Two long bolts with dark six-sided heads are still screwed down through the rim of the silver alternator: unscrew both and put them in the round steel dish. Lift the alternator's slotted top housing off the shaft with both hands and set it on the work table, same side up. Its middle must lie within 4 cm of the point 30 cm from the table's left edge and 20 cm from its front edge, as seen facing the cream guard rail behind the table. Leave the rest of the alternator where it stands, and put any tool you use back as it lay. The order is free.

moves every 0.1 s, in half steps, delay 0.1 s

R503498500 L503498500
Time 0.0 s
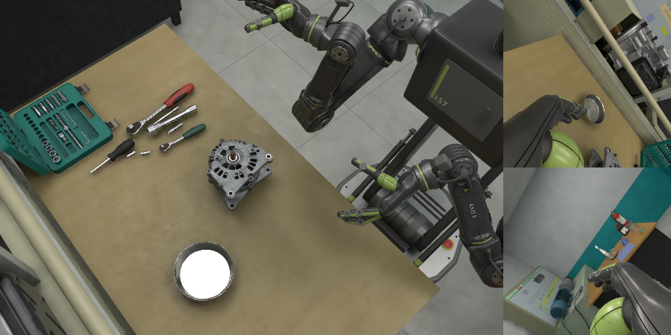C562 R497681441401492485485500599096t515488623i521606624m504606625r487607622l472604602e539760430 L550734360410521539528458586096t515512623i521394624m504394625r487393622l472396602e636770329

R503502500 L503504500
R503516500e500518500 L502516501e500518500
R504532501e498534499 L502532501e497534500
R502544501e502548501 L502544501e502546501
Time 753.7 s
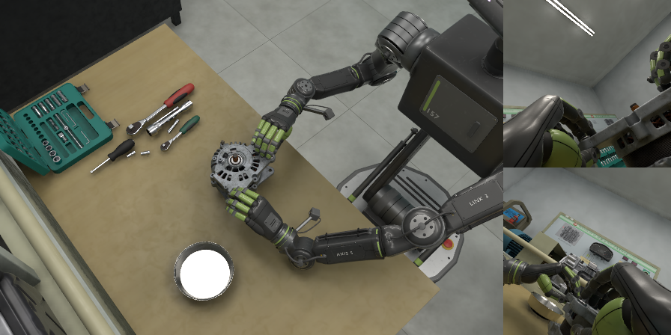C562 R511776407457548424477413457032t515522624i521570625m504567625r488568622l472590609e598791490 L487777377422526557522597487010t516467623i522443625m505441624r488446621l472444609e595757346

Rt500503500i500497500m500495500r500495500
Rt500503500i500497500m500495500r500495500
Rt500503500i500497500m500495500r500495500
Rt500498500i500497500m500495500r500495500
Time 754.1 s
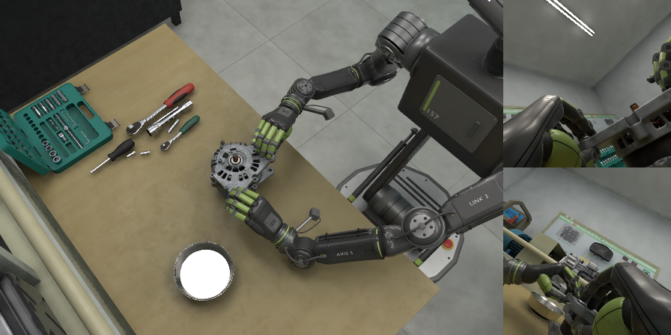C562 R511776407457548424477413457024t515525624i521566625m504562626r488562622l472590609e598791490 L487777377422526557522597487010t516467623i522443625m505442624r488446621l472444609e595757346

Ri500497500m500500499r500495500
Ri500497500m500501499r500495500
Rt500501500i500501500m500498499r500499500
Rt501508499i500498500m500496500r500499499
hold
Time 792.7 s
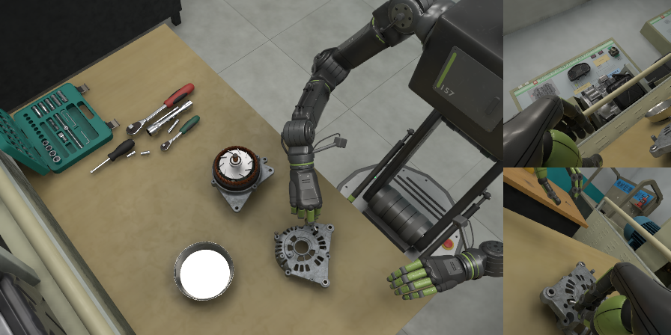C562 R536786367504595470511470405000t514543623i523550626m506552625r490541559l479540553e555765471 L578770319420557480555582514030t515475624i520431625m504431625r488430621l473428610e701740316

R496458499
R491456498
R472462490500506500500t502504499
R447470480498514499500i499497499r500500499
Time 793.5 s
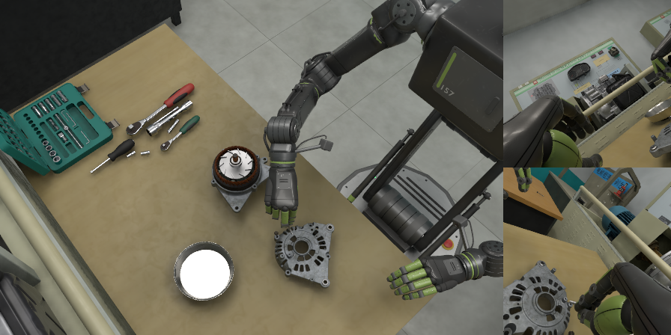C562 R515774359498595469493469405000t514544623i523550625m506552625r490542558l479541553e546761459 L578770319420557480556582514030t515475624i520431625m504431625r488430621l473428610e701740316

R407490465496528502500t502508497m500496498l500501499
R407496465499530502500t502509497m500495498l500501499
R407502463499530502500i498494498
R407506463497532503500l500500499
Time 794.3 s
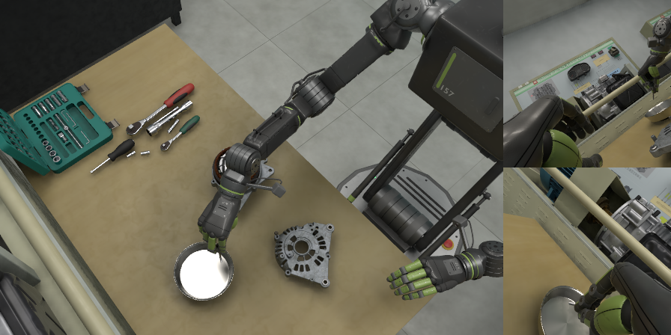C562 R475777343485594470455466417000t514544623i523549625m506551625r490543556l478542551e539752435 L578770319420557480556582514030t515475624i520431625m504431625r488430621l473428610e701740316

R464546491500504503500
R472550493
R480538496
R493516499
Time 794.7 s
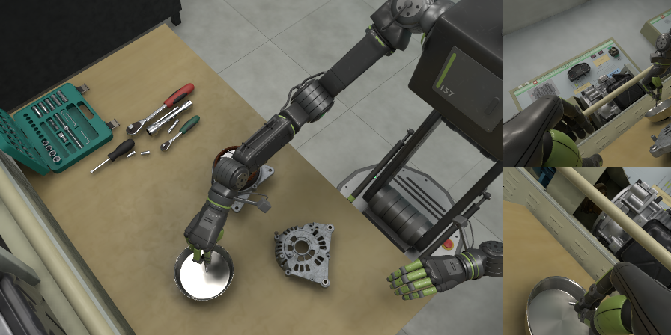C562 R468786341484594470454466418000t514544623i523549625m506551625r489543556l478542551e537748430 L578770319420557480556582514030t515475624i520431625m504431625r488430621l473428610e701740316

Rt502508497i499495498
Rt502506498i499496498m500497498
R500498503
Rt502505499i499500500m500497499r500499501l501500501
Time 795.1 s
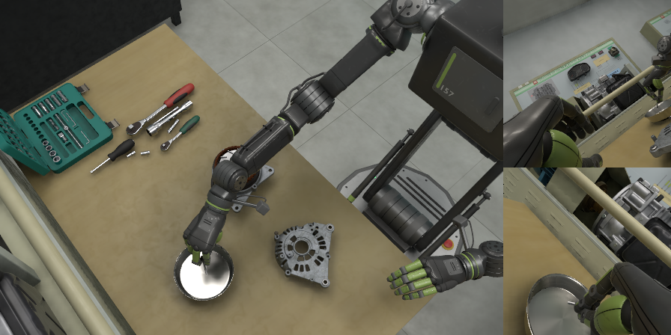C562 R468787341483594470454466418000t514543624i523547625m506551625r489543556l478542551e537748430 L578770319420557480555582514030t515475624i520431625m504431625r488430621l473428610e701740316

R499502502r500499502l501499502
R500516497r500499502
R499530494t501503499m500498499r500499503l501499502
R498536496i500500499r500499503l500499503
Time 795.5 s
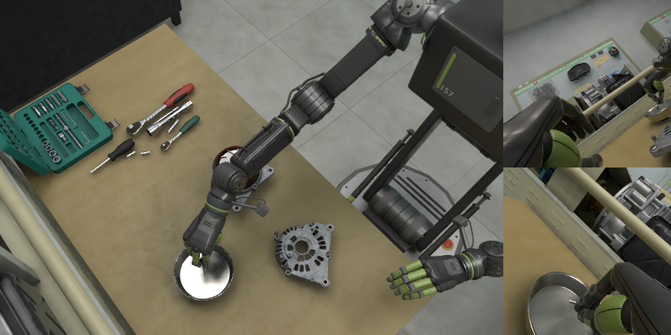C562 R468791340484594470454466418000t514543624i523549625m507552626r490542558l479541553e538748428 L578770319420557480556582514030t515475624i520431625m504431625r488430621l473428610e701740316

R498530496r500499503
R500522497
R498516499l501500501
R500508500r500500501
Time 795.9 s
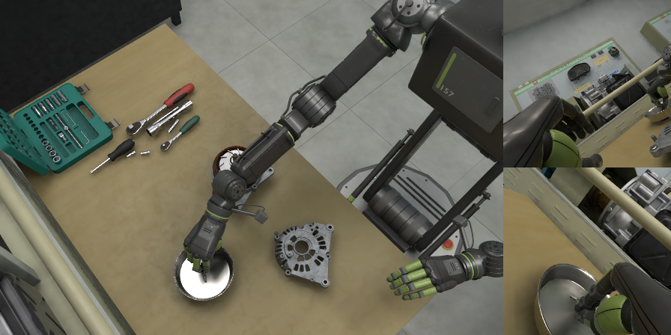C562 R467796339483594470454466418000t514543624i523548625m507552625r490541561l478540556e538746425 L578770319420557480555582514030t515475624i520431625m504431625r488430621l473428610e701740316

R502500501
hold
hold
hold
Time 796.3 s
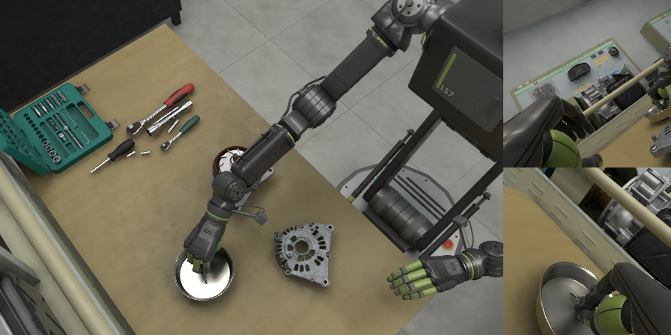C562 R467797339483594470454466418000t514543624i523548625m507552625r490541562l479540556e538746425 L578770319420557480555582514030t515475624i520431625m504431625r488430621l473428610e701740316

hold
R500496503
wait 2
Rt502502500m499501500
Rt503498500m499503500
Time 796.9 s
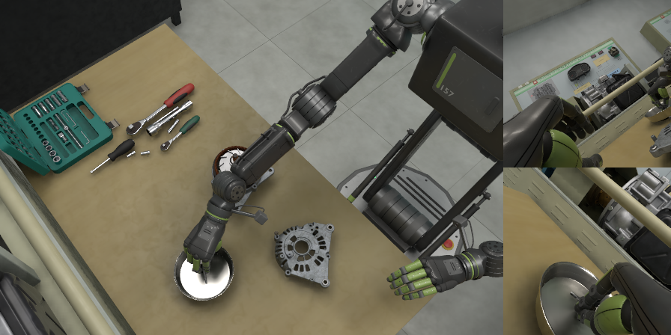C562 R467797339483594470454466418000t514543624i523548625m507552625r490541562l479540556e538746425 L578770319420557480556582514030t515475624i520431625m504431625r488430621l473428610e701740316

hold
Rt503498500m499503500
Rt502497500i500501500m499503500
Rt502496500
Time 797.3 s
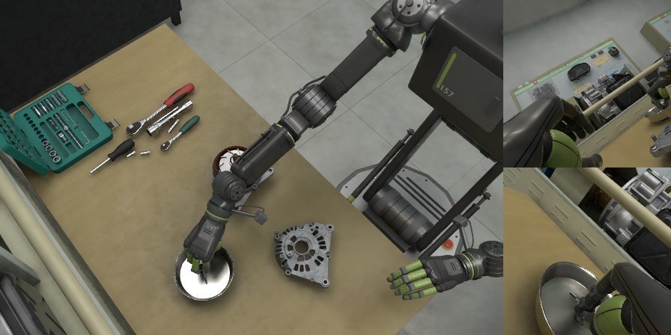C562 R467797339483594470454466418000t514540624i523547625m505555625r490541562l479540556e538746425 L578770319420557480555582514030t515475624i520431625m504431625r488430621l473428610e701740316

Rt502496500m499503500
Rt502494501
Rt502493501m500503500
Rt501493501m500503500
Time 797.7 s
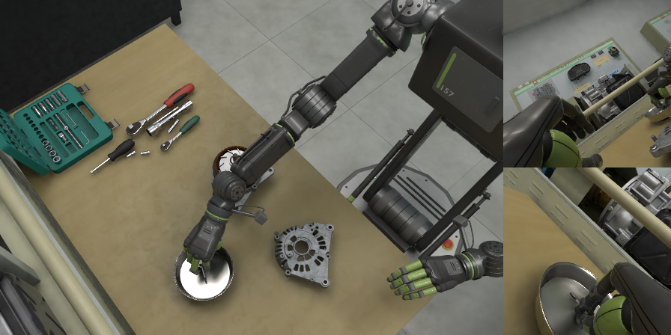C562 R467796339483594470454466418000t513537624i522546624m504558625r490541562l479540556e538746425 L578770319420557480555582514030t515475624i520431625m504431625r488430621l473428610e701740316

Rt502491502
Rt503489502m500503500
hold
R503498503t501498500i502513502m502502500r500499503l500499503
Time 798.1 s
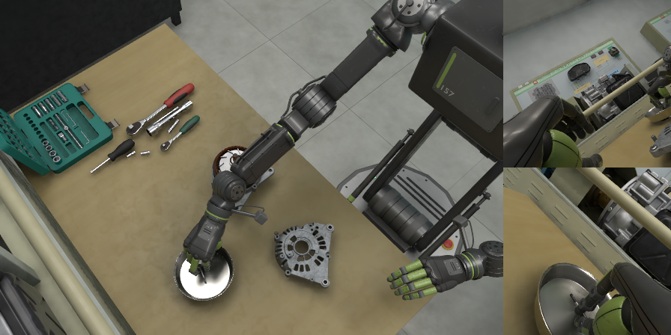C562 R467796338483594470454465418006t515532625i522545624m504562625r490541562l479540556e538746425 L578770319420557480555582514030t515475624i520431625m504431625r488430621l473428610e701740316

R505480504t500495500i502522502m502504500
R503458505r500499503
R502442504l500500501
R508442506t500499500r500500501
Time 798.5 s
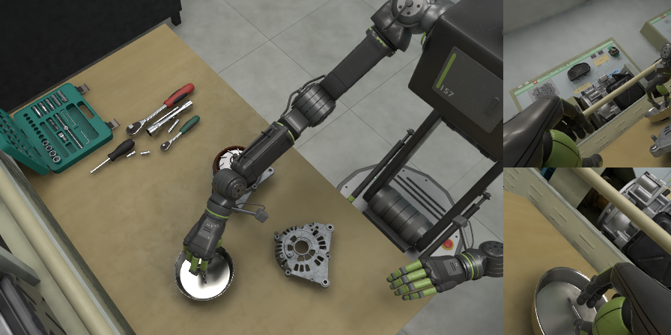C562 R468790339483594470454466418023t515527625i524565626m506566625r490540565l478539559e537747428 L578770319420557480555582514030t515475624i520431625m504431625r488430621l473428610e701740316

R525452513504496498500
R547464525507494495500t500501500
R570476534511490493500
R584484540514488493500
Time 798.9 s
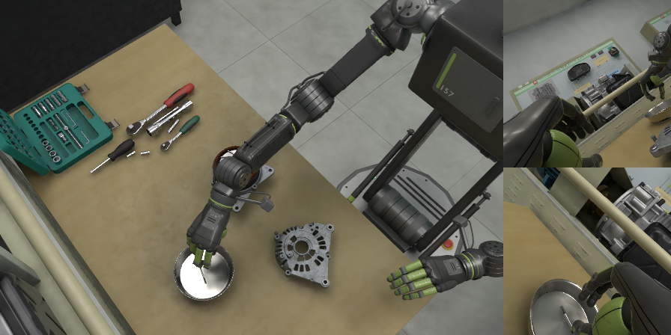C562 R475781342486595473456470415024t515527625i524567626m506566625r490540566l478539559e539752435 L578770319420557480555582514030t515475624i520431625m504431625r488430621l473428610e701740316

R591488541516488493500
R591490541515488491500
R583496537515488491500e519522531
R575504535514490493500
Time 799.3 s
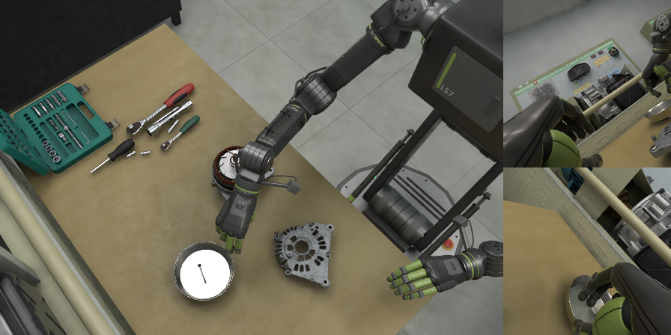C562 R494779351492598483462481409024t515528625i524567626m506566625r490540566l478539559e543758444 L578770319420557480555582514030t515475624i520431625m504431625r488430621l473428610e701740316

R565512528509492495500
R559516525509494495500
R557518526509494495500
R552516525508494496500
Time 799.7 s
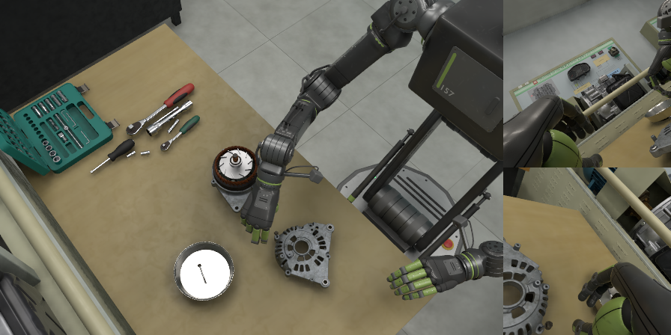C562 R508782357496599490467490406024t515528625i524567626m506566625r490540566l478539559e547762450 L578770319420557480555582514030t515475624i520431625m504431625r488430621l473428610e701740316

R533510517
hold
hold
hold
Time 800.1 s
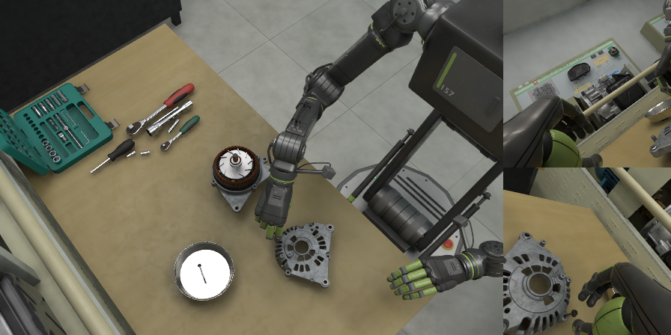C562 R514784360498600493469493405024t515528625i524567626m506566625r490540566l478539559e548763452 L578770319420557480555582514030t515475624i520431625m504431625r488430621l473428610e701740316

hold
R501512498
R500524497
R500528500
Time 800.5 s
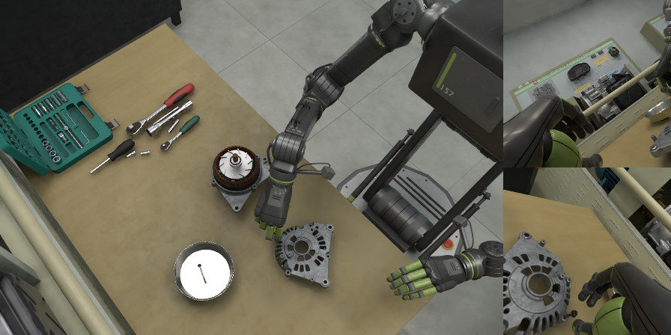C562 R514786360498600493469493405024t515528625i524567626m506566625r490540566l478539559e549763451 L578770319420557480555582514030t515475624i520431625m504431625r488430621l473428610e701740316

R499526502
R500520503
R500514503500500500500
R500506503
